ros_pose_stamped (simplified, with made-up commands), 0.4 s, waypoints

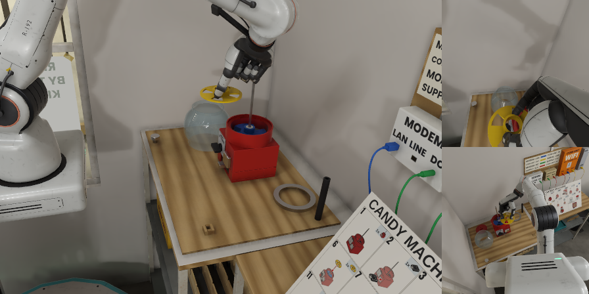R 558 36 315, -36 21 -91, 51 86 -1, 23, tips 21 36 176, 22 96 178, 9 64 89, -15 61 80, -31 59 73. Base. Camera 248 -882 701, 28 81 -51, 95 -30 5
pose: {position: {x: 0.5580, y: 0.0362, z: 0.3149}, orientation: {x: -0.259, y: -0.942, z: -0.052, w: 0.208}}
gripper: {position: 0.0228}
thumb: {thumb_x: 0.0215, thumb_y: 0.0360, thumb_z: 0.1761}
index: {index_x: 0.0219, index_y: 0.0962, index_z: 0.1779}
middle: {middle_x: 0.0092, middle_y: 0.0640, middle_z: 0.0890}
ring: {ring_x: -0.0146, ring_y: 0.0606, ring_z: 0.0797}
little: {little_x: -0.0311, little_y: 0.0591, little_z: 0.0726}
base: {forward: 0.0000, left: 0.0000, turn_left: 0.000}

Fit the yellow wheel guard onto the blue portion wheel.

pose: {position: {x: 0.6176, y: 0.0596, z: 0.3749}, orientation: {x: -0.313, y: -0.925, z: -0.069, w: 0.204}}
gripper: {position: 0.0074}
thumb: {thumb_x: 0.0224, thumb_y: 0.0514, thumb_z: 0.1724}
index: {index_x: 0.0234, index_y: 0.0807, index_z: 0.1739}
middle: {middle_x: 0.0092, middle_y: 0.0635, middle_z: 0.0893}
ring: {ring_x: -0.0149, ring_y: 0.0611, ring_z: 0.0793}
little: {little_x: -0.0302, little_y: 0.0586, little_z: 0.0730}
base: {forward: -0.0004, left: -0.0003, turn_left: 0.000}
